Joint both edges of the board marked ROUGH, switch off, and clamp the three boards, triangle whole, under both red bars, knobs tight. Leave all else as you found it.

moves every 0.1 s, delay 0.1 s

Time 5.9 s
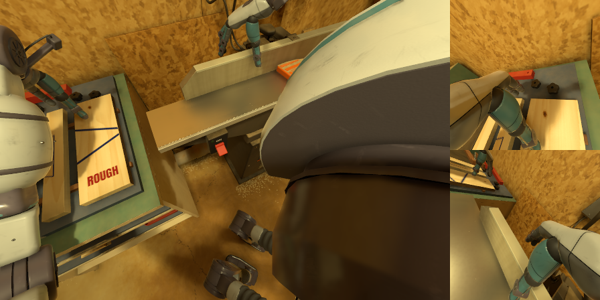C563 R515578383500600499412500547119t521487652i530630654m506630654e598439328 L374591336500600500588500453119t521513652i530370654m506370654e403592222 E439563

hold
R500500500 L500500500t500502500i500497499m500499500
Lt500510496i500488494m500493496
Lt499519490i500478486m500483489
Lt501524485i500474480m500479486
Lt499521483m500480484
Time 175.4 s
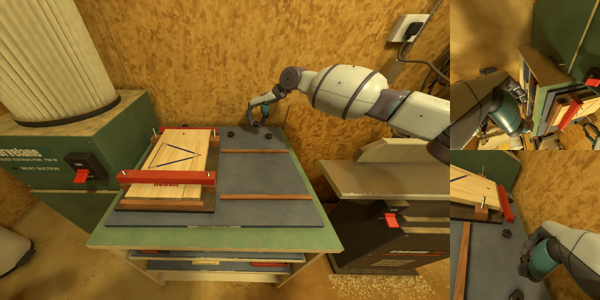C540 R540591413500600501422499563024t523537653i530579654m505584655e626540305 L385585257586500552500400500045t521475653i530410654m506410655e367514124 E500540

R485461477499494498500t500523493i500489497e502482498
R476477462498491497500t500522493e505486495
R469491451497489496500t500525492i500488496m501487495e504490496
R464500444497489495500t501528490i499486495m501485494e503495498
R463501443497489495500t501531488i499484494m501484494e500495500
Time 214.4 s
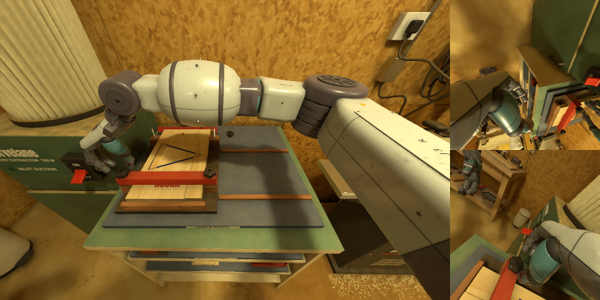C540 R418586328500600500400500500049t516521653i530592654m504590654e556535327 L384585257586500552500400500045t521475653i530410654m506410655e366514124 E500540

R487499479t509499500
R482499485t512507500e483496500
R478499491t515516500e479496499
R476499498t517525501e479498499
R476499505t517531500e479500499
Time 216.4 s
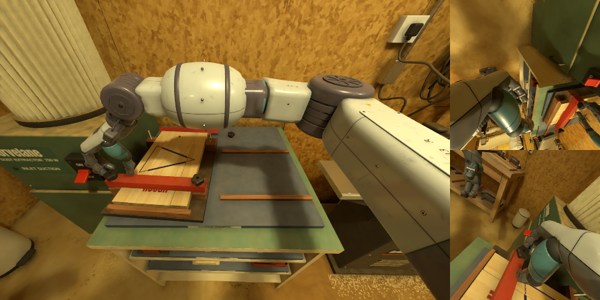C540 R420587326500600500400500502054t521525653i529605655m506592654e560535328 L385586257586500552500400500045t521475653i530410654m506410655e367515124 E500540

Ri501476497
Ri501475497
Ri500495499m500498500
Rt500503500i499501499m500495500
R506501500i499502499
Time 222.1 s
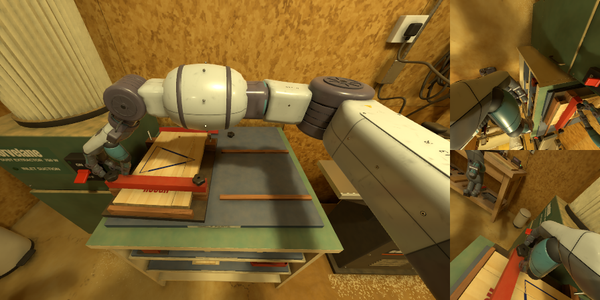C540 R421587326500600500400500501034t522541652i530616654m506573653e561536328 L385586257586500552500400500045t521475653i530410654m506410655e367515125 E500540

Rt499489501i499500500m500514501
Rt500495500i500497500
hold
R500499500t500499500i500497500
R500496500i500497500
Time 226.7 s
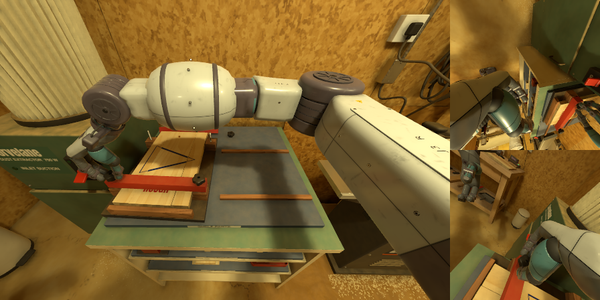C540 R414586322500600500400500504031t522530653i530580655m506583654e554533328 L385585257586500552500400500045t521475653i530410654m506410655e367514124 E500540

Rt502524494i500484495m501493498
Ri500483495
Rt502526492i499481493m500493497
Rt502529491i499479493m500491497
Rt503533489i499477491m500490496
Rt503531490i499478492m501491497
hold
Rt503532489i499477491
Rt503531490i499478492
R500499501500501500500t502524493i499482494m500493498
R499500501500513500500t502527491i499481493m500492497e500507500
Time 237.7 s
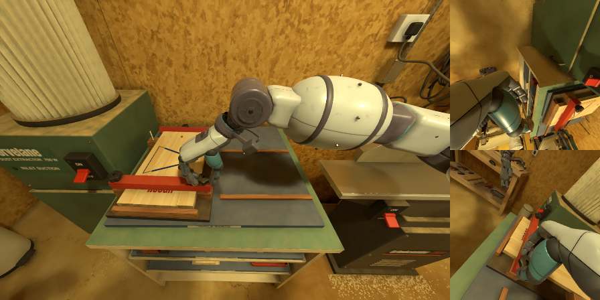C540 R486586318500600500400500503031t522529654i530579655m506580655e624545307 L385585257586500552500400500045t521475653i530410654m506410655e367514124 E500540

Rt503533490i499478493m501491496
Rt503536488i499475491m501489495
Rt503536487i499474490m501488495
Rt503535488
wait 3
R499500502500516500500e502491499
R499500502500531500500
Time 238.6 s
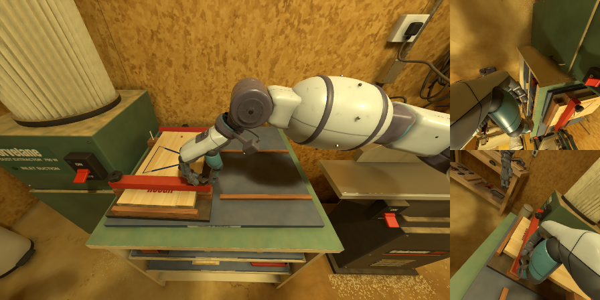C540 R486586318500600500400500504026t522532653i529577655m506580654e624544307 L385585257586500552500400500045t521475653i530410654m506410655e367514124 E500540

R498500502501540500500
R499500502501538500500
R499500502501526501500
hold
hold
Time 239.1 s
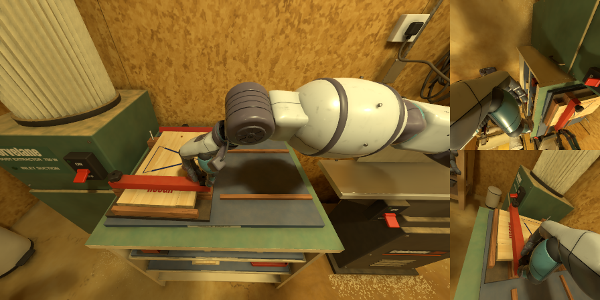C540 R485586319500600500416500554026t521532653i529576655m506580654e623541308 L385585257586500552500400500045t521475653i530410654m506410655e367514124 E500540

hold
hold
R500500502500514499500e493494505
R499500502500529499500
R499500503500537500500
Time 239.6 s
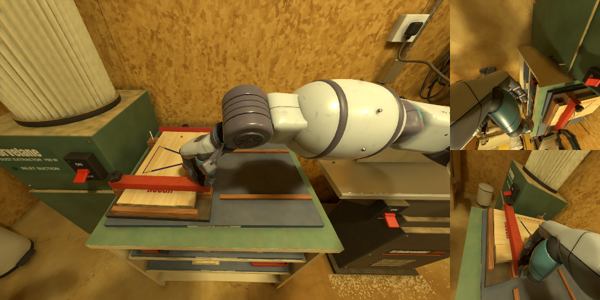C540 R485586319500600499424500565026t521532653i529577655m506580654e621541309 L385585257586500552500400500045t521475653i530410654m506410655e367515124 E500540

R500500502501536500500e471495518
R500499502501523500500
R500499501501510499500
hold
hold
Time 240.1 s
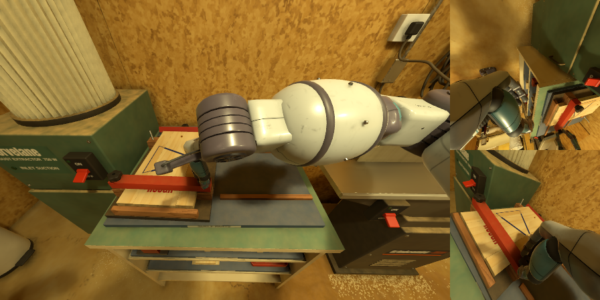C540 R485586319499600500456500590026t520532653i529576655m506580654e612538314 L385585257586500552500400500045t521475653i530410654m506410655e367514124 E500540

hold
R500500501500514500500
R500500502500528500500t506536487i500476491m500488495e469496515
R500500502500537499500e459482519
R500499502500535499500e459464515
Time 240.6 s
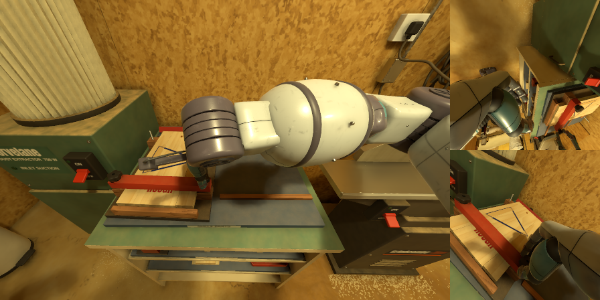C540 R484586320499600500479500598026t520532653i529576655m506580654e606538317 L385585257586500552500400500045t521475653i530410654m506410655e367514124 E500540

R500499501500523499500e470467508
R500499500500510499500
hold
hold
hold
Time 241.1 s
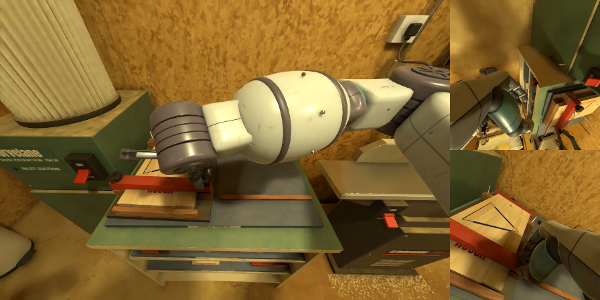C540 R484587321499600500507500600026t520532653i529576655m505580654e595529321 L385586257586500552500400500045t521475653i530410654m506410655e366515125 E500540

R500500500500514500500e483476503
R500500501500529500500e466454505
R500499501500537499500e457441503
R500499501499536499500e459446499
R500499501500524499500e471464498
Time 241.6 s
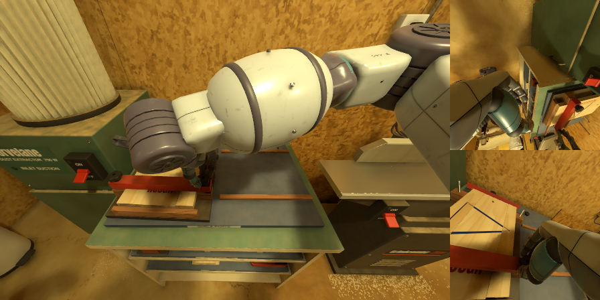C540 R485586321499600500543500590026t520532653i529576655m505580654e585515322 L385585257586500552500400500045t521475653i530410654m506410655e367514124 E500540

R500499500
hold
hold
hold
hold
R501500500499522500500e477469494
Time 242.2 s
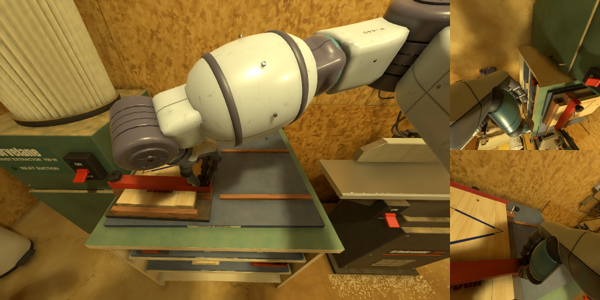C540 R485586321500600501555499583026t519532653i529576655m505581654e578505321 L385585257586500552500400500045t521475653i530410654m506410655e367514124 E500540

R502500501499541500500t508535488e463461493
R500499500500536500500
hold
R500500500499503500500
hold
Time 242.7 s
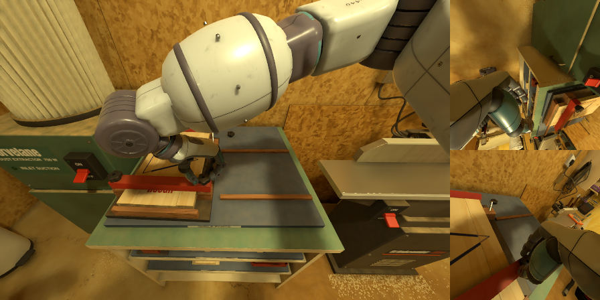C540 R486586321500600501584500555026t520532653i530576655m505581654e568496320 L385585257586500552500400500045t521475653i530410654m506410655e367514124 E500540

hold
Rt503518496i500487496m500493498
Rt500499500i500499500m500499500
Ri500501500m500501500
hold
Rt501500500m500501500
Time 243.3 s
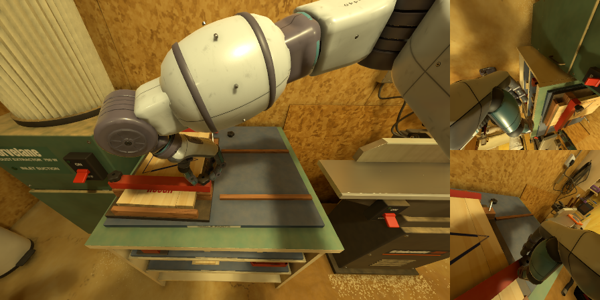C540 R486586322500600500584500555030t520530653i530578656m505582655e568496320 L385585257586500552500400500045t521475653i530410654m506410655e367514124 E500540

Rt500499500i500500499
Rt500495499i500504499m500504499
Rt501494500i500511499m501509499
Rt501493500i500516499m501512499
Rt501497500i500510500m501506500
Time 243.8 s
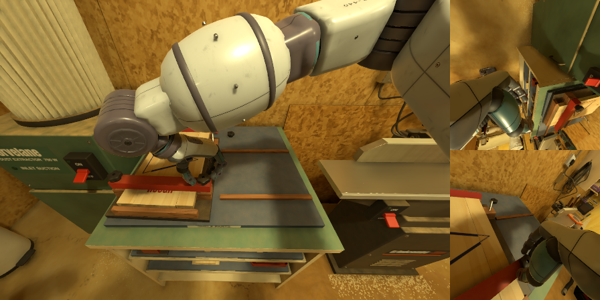C540 R485586321500600500584500555042t521526653i530586655m505589654e568496320 L385585257586500552500400500045t521475653i530410654m506410655e367514124 E500540

Ri500503500m500501500
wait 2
Ri500499500
R500500499500488500500e505494497
R499500499500468500500
R499499498500451500500e534491491
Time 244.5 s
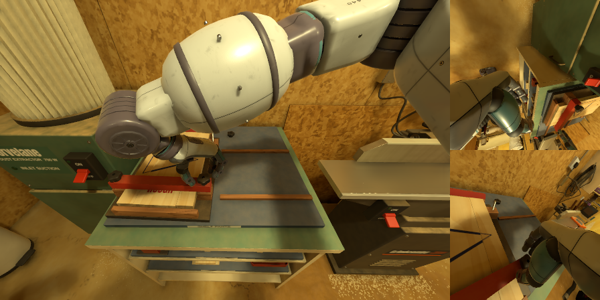C540 R485586321500600500578500563048t521524653i530592654m506592654e569496320 L385585257586500552500400500045t521475653i530410654m506410655e367514124 E500540

R499499497500444500500
R500499497501443501500e558502487
R500500497500443501500e565507484
R501500498500443501500e569511480
R501499498500444501500e569516478
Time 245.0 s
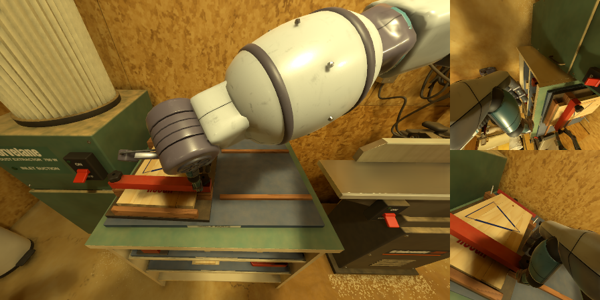C540 R485586320502600500494501600048t521524653i530592654m506592654e590494315 L385585257586500552500400500045t521475653i530410654m506410655e367514124 E500540

R502499498500448502500e561517477
R502500498499454502500
R502500499499458502500e535503480
R502500499499462502500e524493482
R501499500499466502500
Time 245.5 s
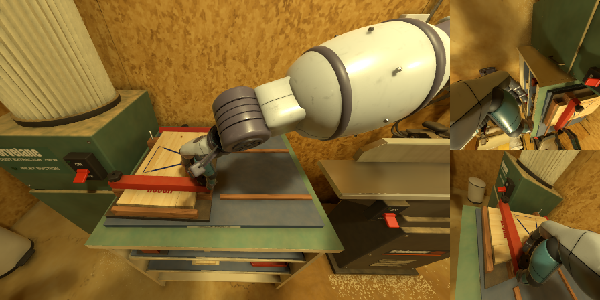C540 R485586319502600501422501563048t521524653i530592654m506592654e615499305 L385585257586500552500400500045t521475653i530410654m506410655e367514124 E500540

R501500499499469501500
R501500501499471501500e510514499
R501500501499470501500e511537506
R501500500498469501500e509548510
R502500500498468500500
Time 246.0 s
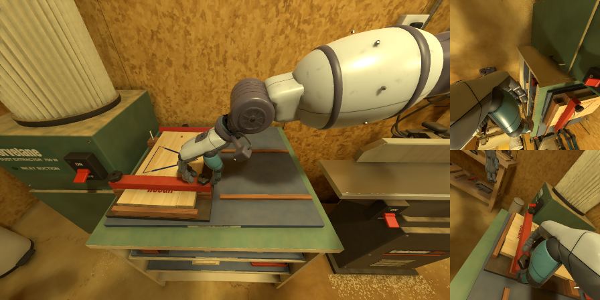C540 R486586319500600501401500514048t521524653i530592654m506592654e621503303 L385585257586500552500400500045t521475653i530410654m506410655e367514124 E500540

R502501500499467500500
R501500500499464500500
R501500500499459500500e482533518
R501500501499454499500
R501501501499449499500e461523525
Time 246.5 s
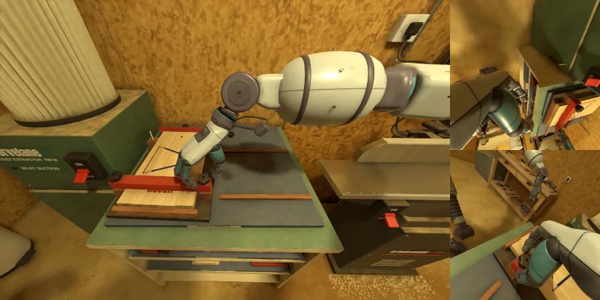C540 R487586319499600501412500453048t521524653i530592654m506592654e619522309 L385585257586500552500400500045t521475653i530410654m506410655e367514124 E500540

R500500501499445499500
R500500502499443498500e445511526
R500500501499454498500
R499499501499475498500
hold
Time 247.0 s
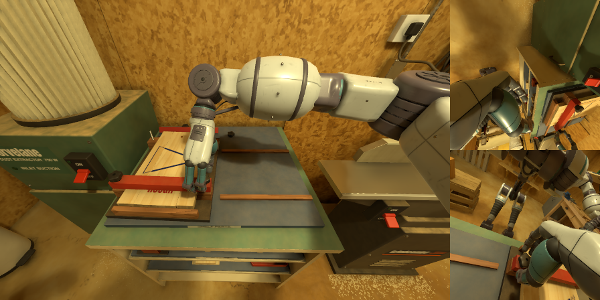C540 R487586320499600500477500403048t521524653i530592654m506592654e598531320 L385586257586500552500400500045t521475653i530410654m506410655e367514124 E500540

hold
hold
Rt500501500i500499500m500499500
Rt500504500i500496500m500496500
hold
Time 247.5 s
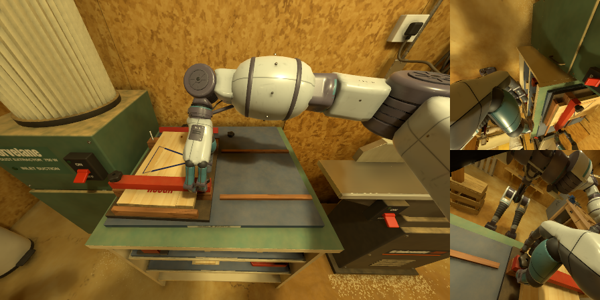C540 R487586320500600500479500402047t521524653i530591654m506592654e595531321 L385585257586500552500400500045t521475653i530410654m506410655e367514124 E500540

Rt500504500i500496500m500496500
Rt500503500i500496500m500496500
Rt500503500i500496500m500496500
Ri500496500m500496500
Rt500503500i500496500m500496500
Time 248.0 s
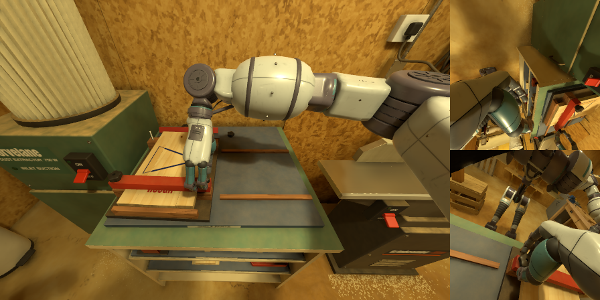C540 R487586320500600500479500402035t521529653i530585654m506585654e595531321 L385585257586500552500400500045t521475653i530410654m506410655e367514124 E500540

Rt500503500i500499500m500496500
Rt500503500i500501500m500501500
Rt500499500
Rt501510498i500491498m500496499
Rt502523493i500482495m501491497
Rt503528492i500480494m501489497
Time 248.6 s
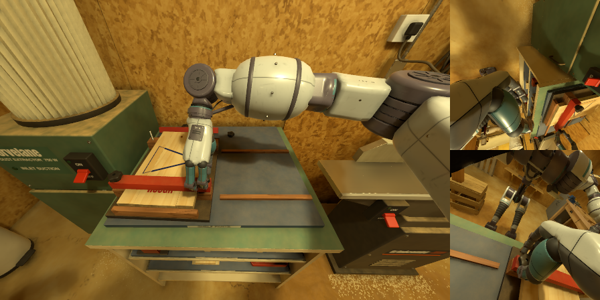C540 R487586320500600500479500402030t522533653i530582654m506583654e595531321 L385585257586500552500400500045t521475653i530410654m506410655e367514124 E500540

R500500500t502521494i499485496m500492498
Rt502524493i499483495m500491497
Rt502527491i499481494m500490497
Rt501522494i500485496m501493498
Rt501521494
Ri499486496
Rt502524493i499484495m500492497
Rt502528491i499481494m500490496
R500501500500507500500t503531489i499479493m500489496e508496497
R500501500500521500500t502531490m501488496
R499500500501533500500t502525493i499483495m501490497e532495487
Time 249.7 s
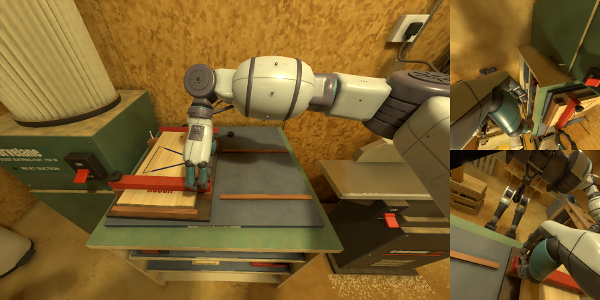C540 R487586320500600500476500403027t522534653i530581654m506582654e596531321 L385585257586500552500400500045t521475653i530410654m506410655e367514124 E500540

R499500500501538501500t503528491i499481494m501489496
R499500500500531501500t505532489i499479493m500487496e529493486
Rt505534488i499478492m500486495
R499500501500505501500
Rt506533488
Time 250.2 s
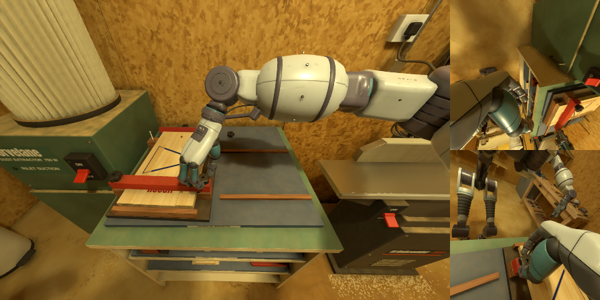C540 R487586319501600500434500425027t519534653i530580654m506582655e608528316 L385585257586500552500400500045t521475653i530410654m506410655e367514125 E500540

hold
R499500502500503500500
R499500501500515500500
R498500501500529500500e524487486
R499500500501537500500
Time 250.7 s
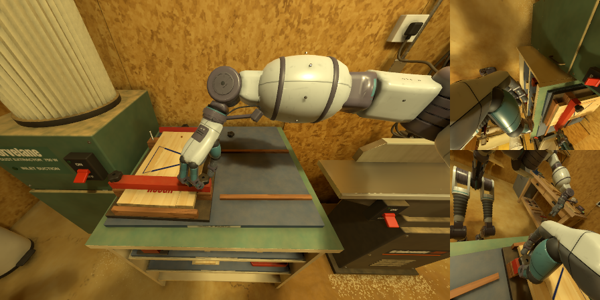C540 R487586319500600500429500430027t520534653i530580654m506582654e611528314 L385585257586500552500400500045t521475653i530410654m506410655e367514124 E500540

R499500501501536501500
R499500501500524501500t507533488
hold
R499500502500503501500
Re500496499
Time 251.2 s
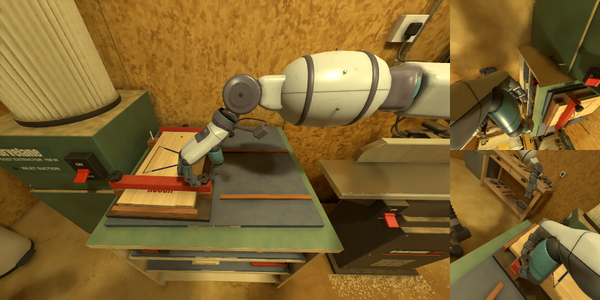C540 R487586319500600500405500468027t519534653i530579654m506582654e620521308 L385585257586500552500400500045t521475653i530410654m506410655e367514124 E500540

hold
Rt508534488
hold
R500500502500509500500
R499500501500523500500
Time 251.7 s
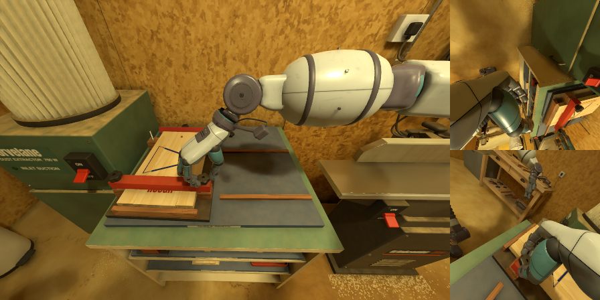C540 R487586319500600500405500468027t519534653i530579654m506582654e620520308 L385585257586500552500400500045t521475653i530410654m506410655e367514124 E500540

R499500501501532500500e510467486
R499500501501534500500
R498500502500531501500t510534488
R499500502500520501500
Ri499481494
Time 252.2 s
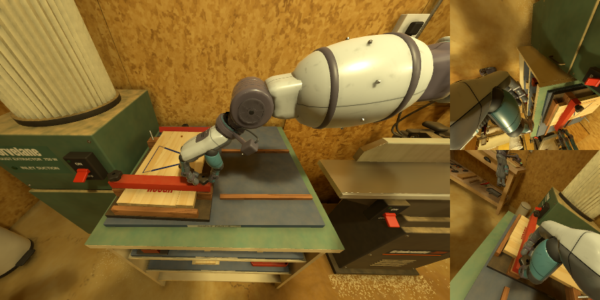C540 R486586319500600500401500513026t518534653i530578654m506582654e622507304 L385585257586500552500400500045t521475653i530410654m506410655e367514124 E500540

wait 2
Rt511532489i499482493
Rt505516496i500491497m500493498
Rt499500500i500500499m500499500
Rt500499500i500501500m500501500
hold
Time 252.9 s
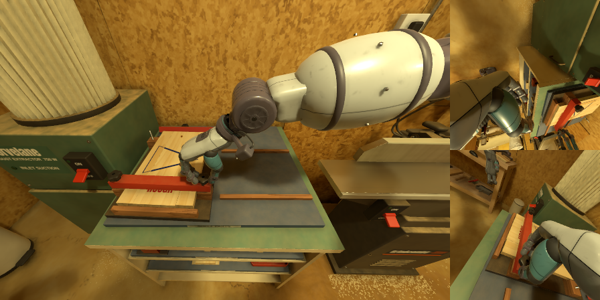C540 R486585318500600500402500520029t518532653i530579654m506583655e623506303 L385585257586500552500400500045t521475653i530410654m506410655e367514124 E500540

Rt501500499i499501500m500501499
Rt500499500m500502500
Rt500496500i500506500m500505500
Rt501492500i500511500m500508500
Rt502494500i500513500m500506500
Ri500506500m500503500
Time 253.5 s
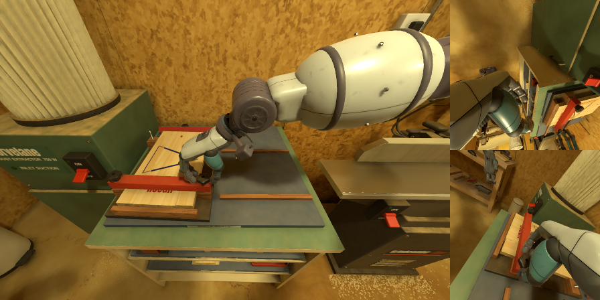C540 R486586319500600500402500520043t519526653i530588654m506590655e623505303 L385585257586500552500400500045t521475653i530410654m506410655e367514124 E500540

Rt502500500i500501500
Ri500498500
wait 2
R500496500e499495499
R500490500e498492498
R498484508500504499500e495489499
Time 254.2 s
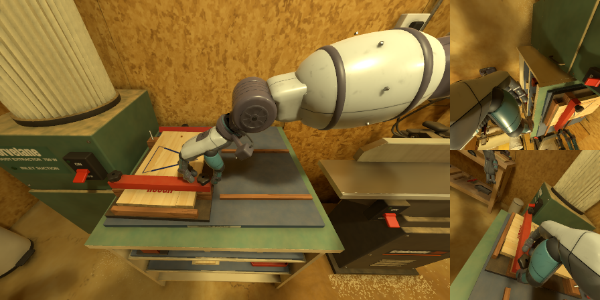C540 R486585319500600500402500520047t521524653i530591654m506592655e622505303 L385585257586500552500400500045t521475653i530410654m506410655e367514124 E500540

R494483519498509498500e490486502
R489484536497516498500e481482506
R484487551496523497500e470479511
R481491561496527496500e463481515
R481494564495527496500e458485517
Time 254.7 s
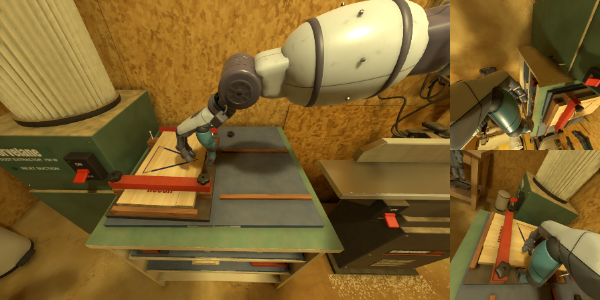C540 R481578335503600495410505544047t521524653i530591654m506592655e615498304 L385585257586500552500400500045t521475653i530410654m506410655e367514124 E500540

R481497564496526496500e456488517
R481499564496526496500e454491517
R481501564497525496500e451494517
R481502565497525496500e449498517
R481503565497524496500e446501516
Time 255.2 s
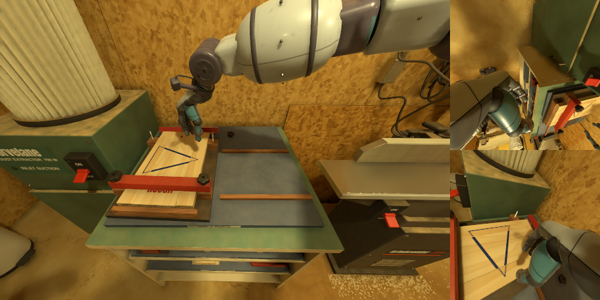C540 R472577366505598483438516577047t521524653i530591654m506592655e593493313 L385585257586500552500400500045t521475653i530410654m506410655e367514124 E500540

R482503564497525496500e445505515
R482506563497525496500e442510514
R483509562498525496500e440515513
R484515557498521496500e440522512
R485519551499516497500e445527510
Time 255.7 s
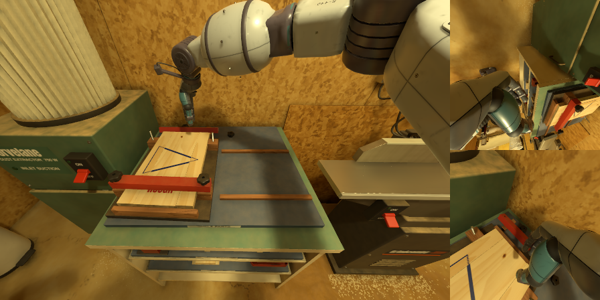C540 R462580399502596473480527594047t521524653i530591654m506592655e559500322 L385585257586500552500400500045t521475653i530410654m506410655e367514124 E500540

R487524546499513498500e449535509
R488527543500512498500e452546509
R490526536500510498500e456548506
R492523527500508498500e464544502
R496514517
